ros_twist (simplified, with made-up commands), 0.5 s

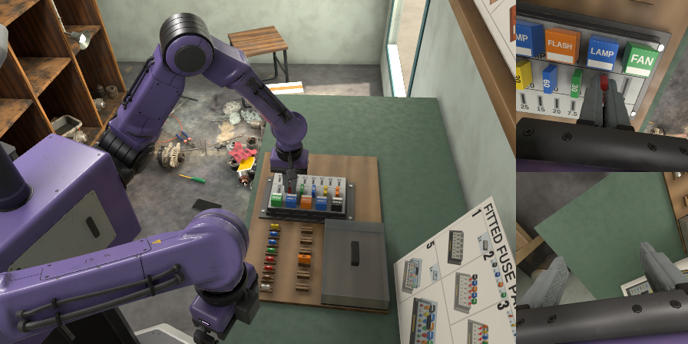R 488 1 293, 0 0 -100, 0 100 0, 94. L 344 502 70, 0 1 -100, -95 -32 0, 8. Base. Camera 701 -223 905, -39 61 -69, 88 47 -7

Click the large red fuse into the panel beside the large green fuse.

right_twist: {linear: {x: 0.000, y: 0.000, z: 0.000}, angular: {x: 0.00, y: 0.00, z: 0.00}}
right_gripper: {position: 0.094}
left_twist: {linear: {x: -0.001, y: 0.000, z: -0.005}, angular: {x: 0.00, y: 0.00, z: 0.00}}
left_gripper: {position: 0.000}
cmd_vel: {linear: {x: 0.000, y: 0.000}, angular: {z: 0.000}}
